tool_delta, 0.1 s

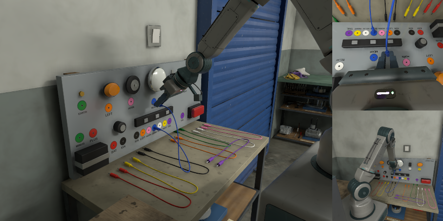R -27 236 895, -61 71 36, -51 0 -86, 11. Base. Camera 453, 0 29 96, 100 0 0

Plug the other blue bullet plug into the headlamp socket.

R516457511507500507489 B500500500
